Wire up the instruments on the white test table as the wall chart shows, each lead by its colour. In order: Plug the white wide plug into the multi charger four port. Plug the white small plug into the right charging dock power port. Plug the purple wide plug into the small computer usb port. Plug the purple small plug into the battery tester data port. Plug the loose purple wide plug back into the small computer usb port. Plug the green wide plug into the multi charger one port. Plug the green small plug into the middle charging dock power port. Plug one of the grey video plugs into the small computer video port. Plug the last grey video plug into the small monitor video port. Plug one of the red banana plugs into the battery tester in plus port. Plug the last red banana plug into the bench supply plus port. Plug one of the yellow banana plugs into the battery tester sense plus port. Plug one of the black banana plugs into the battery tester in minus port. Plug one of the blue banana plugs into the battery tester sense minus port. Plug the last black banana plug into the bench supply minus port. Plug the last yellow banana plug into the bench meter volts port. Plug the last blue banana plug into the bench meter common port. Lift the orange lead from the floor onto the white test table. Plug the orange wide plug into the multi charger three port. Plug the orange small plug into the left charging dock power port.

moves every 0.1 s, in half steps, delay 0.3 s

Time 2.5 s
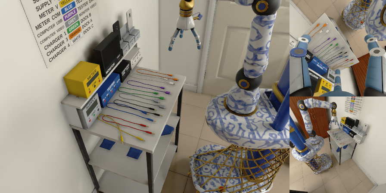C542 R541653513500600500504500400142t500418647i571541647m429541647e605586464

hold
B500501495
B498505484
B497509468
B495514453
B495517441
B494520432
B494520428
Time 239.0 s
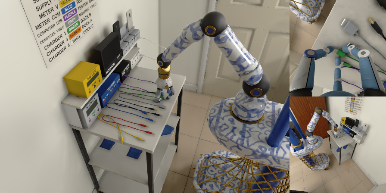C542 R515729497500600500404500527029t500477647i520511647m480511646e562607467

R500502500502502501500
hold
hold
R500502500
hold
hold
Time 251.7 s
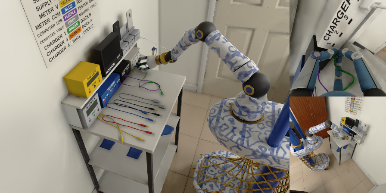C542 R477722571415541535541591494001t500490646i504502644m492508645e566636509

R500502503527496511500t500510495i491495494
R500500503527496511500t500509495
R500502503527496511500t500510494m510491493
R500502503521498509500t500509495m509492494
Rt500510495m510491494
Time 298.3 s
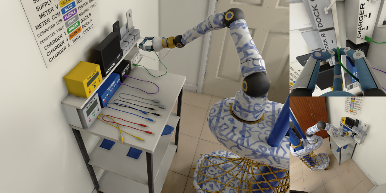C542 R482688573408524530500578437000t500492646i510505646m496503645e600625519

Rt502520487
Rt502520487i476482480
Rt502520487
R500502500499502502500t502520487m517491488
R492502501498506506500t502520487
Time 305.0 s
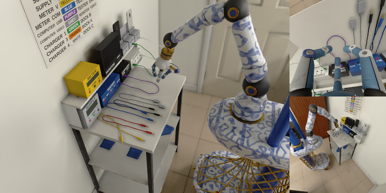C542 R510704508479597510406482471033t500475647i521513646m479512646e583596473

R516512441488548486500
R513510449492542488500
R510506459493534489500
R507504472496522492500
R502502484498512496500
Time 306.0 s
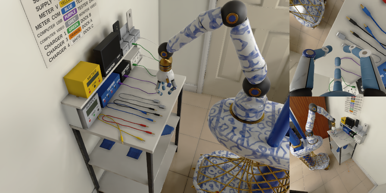C542 R516708485500600501407500536033t500475647i521513646m479512646e578596464

R495532483499500502500
R495546478
R495554478
R495558481
R496560486
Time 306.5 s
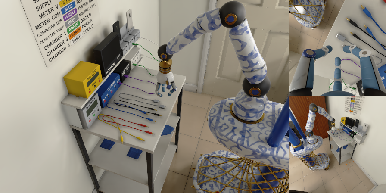C542 R516711483500600500407500537033t500475647i521513646m479512646e576597464

R499552492
R501540496
R501528498
R500516500
hold
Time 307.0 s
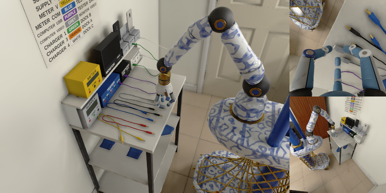C542 R515726479500600500407500537033t500475647i521513646m479512646e567602466

R500502500
hold
hold
Rt500503500i499499500m502499500
Rt500505500i497498500m504498500
Rt500505500
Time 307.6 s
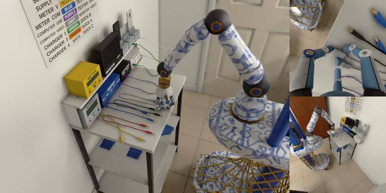C542 R515730479500600500407500537033t500475647i521513646m479512646e565604466

Rt500505500i497498500m504498500
Rt500505500i497498500m504498500
Rt500505500i497498500m504498500
Rt500501500i500499500m500499500
Rt500504498i496497498m504497498
Rt500506497i493496497m507496496
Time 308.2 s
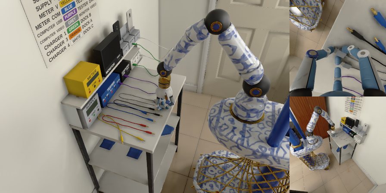C542 R515730479500600500407500537024t500481647i518511646m483510646e565604466

Rt500505497i493497497
Rt500504498i493497497m508497497
Rt500502499i492498497
Rt500502500
Rm508498497
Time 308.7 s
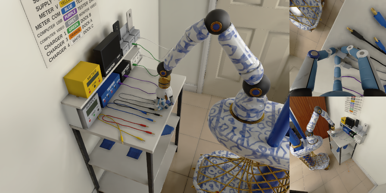C542 R514730479500600500407500537018t500486645i517509646m485508646e565604466

hold
R500498500
R503494500
R508488496m508499497
R522484489t500502499i494497498m507497497
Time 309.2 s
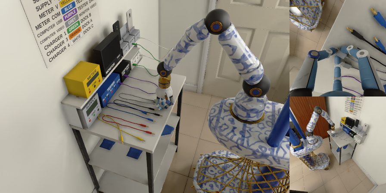C542 R514730479500600500407499537017t500486645i517509646m485508646e565604466

R538484481
R551490474498500499500
R559496471
R563502469i493498497
R563508469
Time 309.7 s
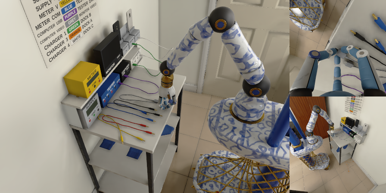C542 R519727477499600500407499537015t500488645i517508646m485507646e569601464

R558514472498502499500
R549514477
R532512485
R520508491
R511506496
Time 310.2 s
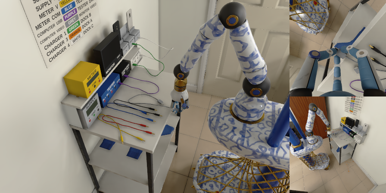C542 R535728469500600500407500537015t500488644i517508646m485507646e576596461

hold
hold
hold
R499498502i496499499m504499499
R497498500502500501500i499500500m501500500
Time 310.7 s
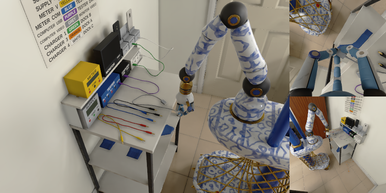C542 R540730467500600499407500537015t500488644i517508646m485506646e577595460

R497498500t500499500i501500500m499500500
R496498502502500501500t500498500i501501499m499501499
R492496504502500504500t500497500i502501499m498501499
R488494506502500507500t500497500i502502500m498502500
R485490506504500508500t500491501i505504501m495504501
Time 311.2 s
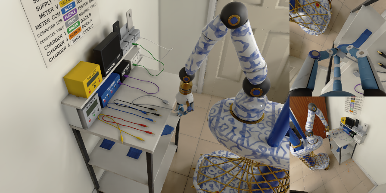C542 R540730467500600500407500537016t500488644i518508647m484507647e577595460

R484488508504500511500t500491502i503503501
R482488506506500512500t500493501i501502500m497503500
R484490508505500509500t500496501m499502500
R489494504503500505500
Ri500501500
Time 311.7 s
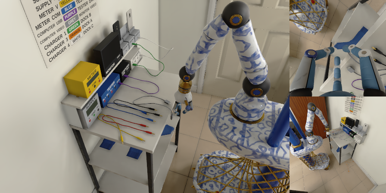C542 R536728468494600502408493537029t500479645i522511646m480510646e579594459

R500500500
hold
hold
hold
hold
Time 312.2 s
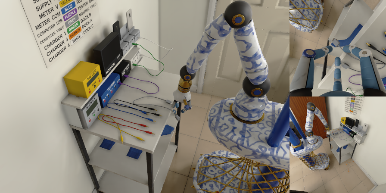C542 R534727469489599505408488537033t500476646i521512646m479512646e580594458

hold
hold
hold
hold
hold
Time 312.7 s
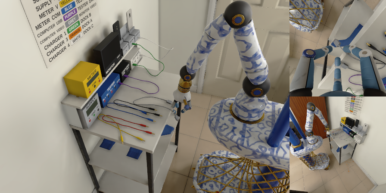C542 R534727469489599505408488537033t500476646i522513646m479512646e580594458

hold
hold
R500502500
R500512500501504498500
R498522499502508497500
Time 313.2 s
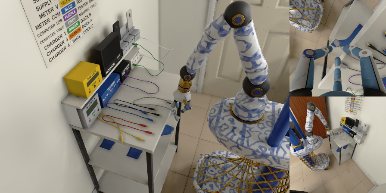C542 R534727469489599505408488537033t500476646i522513646m479512646e580594458

R497532500502510497500
R497538500504512495500
R496540502504512495500
R496540502502508497500
R499536502
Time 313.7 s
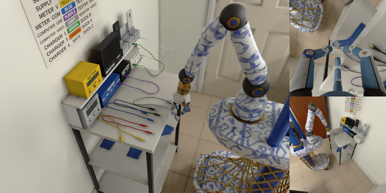C542 R534730469491599506409489540033t500476646i521513646m479512646e575596456

R499528502
R499518502
R499512502
hold
hold
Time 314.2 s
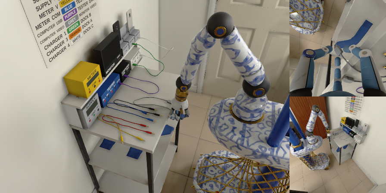C542 R533740470494599509412491547033t500476646i522513646m479512646e564603455

hold
Rt500505500i497498500m504498500
hold
Rt500505500i497498500m504498500
Rt500505500i496498500m504498500
Rt500505500m504498500
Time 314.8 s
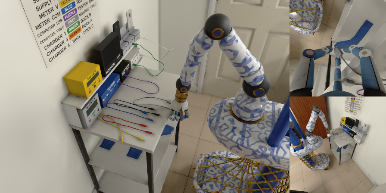C542 R533743470494599509412491547031t500477646i521512646m479512646e563604455

Rt500505500i496498500m504498500
Rt500505500i501500500m500501500
Rt500505500m500501500
Rt500505500m500501499
Rt500505500
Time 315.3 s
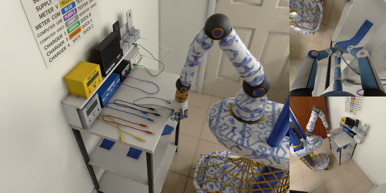C542 R533743470494599509412491546019t500485646i518510647m484509647e563604455

Rt500505500
Ri499500500
Rt500502498i495498498m505497498
Rt500503497i492496497m508495497
Rm507496497
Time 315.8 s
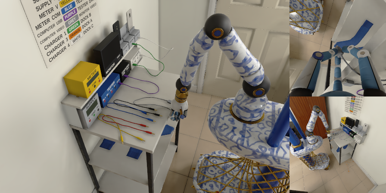C542 R533743470494599509412491546016t500493647i519510647m484510646e563604455

Rt500503498
Rt500503499
hold
Ri493497497m507498497
R503494500500504500500t500507496i487494494m512495494
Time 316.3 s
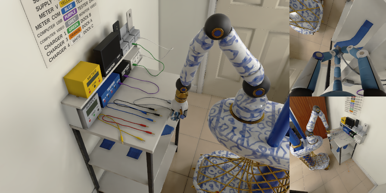C542 R533743470494599509412491546011t500495645i517509646m485508646e563604455

R508484499498510496500t500513492i480490489m519490489
R520468498493522492500t500514491i478488487m522489487
R534448496487538487500m522489487
R543434501484552485500i478489487
R538428507480562487500
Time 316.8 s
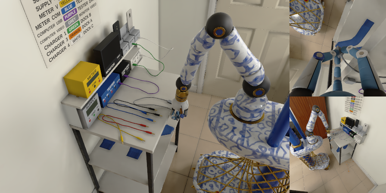C542 R534740470496600508414493551009t500496644i516508646m486507645e564603455

R526432516476566491500
R511438524474568497500t500512493
R498446532475568503500
R486450537475568508500
R475456544476568514500
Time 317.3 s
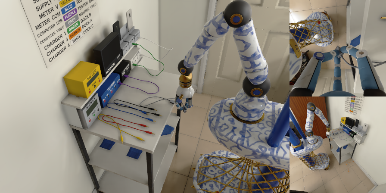C542 R543723471505599490450511586008t500497644i516507646m486507645e580594459

R466462552476568517500
R457468560478566518500i477490487m522490487
R452476564478564521500
R447482570478564521500
R440488578480566522500
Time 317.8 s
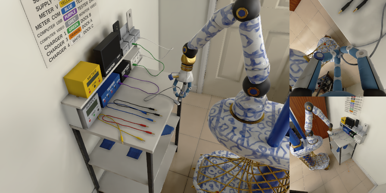C542 R536711482482594471506530595008t500497644i516507646m486507645e589591465

R435494579480564522500
R434500580480560525500
R432504579483558525500
R432506579484556523500
R432508579484552523500i477491486m522490486
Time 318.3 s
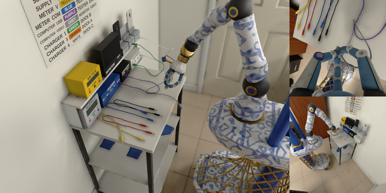C542 R519707501449582473547553571008t500497644i516507646m486507645e587595474

R432512579484550523500
R432516579485548522500
R433520577487546520500
R435524576487546520500
R434530573488544521500
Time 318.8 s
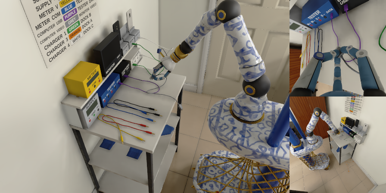C542 R500708522425566491560572534008t500497644i516508646m486507645e580603487

R434536567489542520500
R433542564488540518500
R439542554489536517500t500511494i476491486m523491486
R448538543492532514500
R459530529496524512500
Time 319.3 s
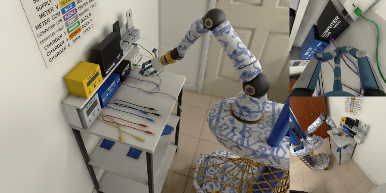C542 R482715543416552515553585501008t500497644i516508646m486507645e571616497

R471520518497516508500
R484512508499508504500
hold
hold
hold
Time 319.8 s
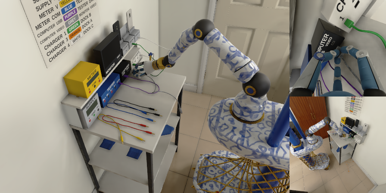C542 R471722553416545530542589484008t500497645i516508646m486507645e562629500

R498500499
hold
hold
hold
hold
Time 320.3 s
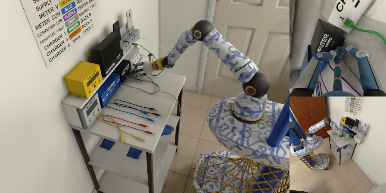C542 R471722553416545530542590484008t500497645i516508646m486507645e560630500

hold
hold
hold
hold
hold
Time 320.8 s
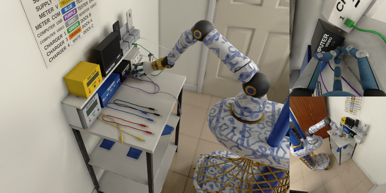C542 R471722553416545530542590484008t500497645i516508646m486507645e560630500

hold
Rt500510494i476491486m524491485
hold
R494498501500502503500
R490496503501502506500
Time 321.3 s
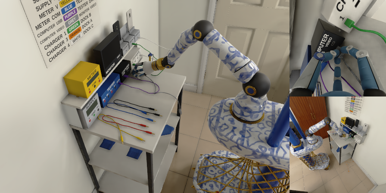C542 R471722553416545530542590484008t500497645i516508646m486507645e560630500

R488494503502502507500
R489494504502502507500
R489496504502502507500
R489498504502502507500
R489500504
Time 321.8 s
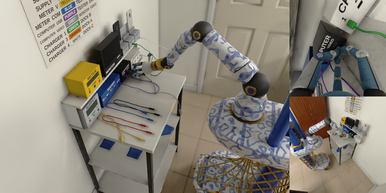C542 R469722553415541532538591484008t500497645i516508646m486507645e560631500

R489500504
R489498504
R489500504
Rt500509495i475491485
hold
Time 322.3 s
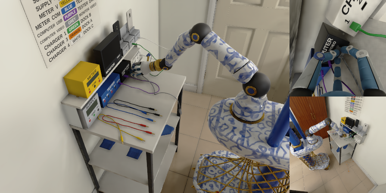C542 R466721554414538533535593485008t500497645i516508646m486507645e558633500

hold
R490500503
R486500504t500512493i471488481m529488480
R485500506t500513492i470488480m530488479
R483500505i470487479
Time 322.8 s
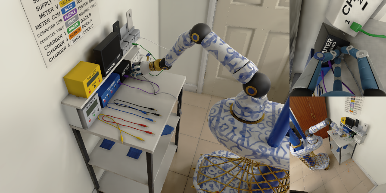C542 R466721555414538533535592485008t500497644i516508646m486507645e558634500

R482500506t500511493
R479500507i470487480
hold
Rt500516489i473485482m526485481
hold
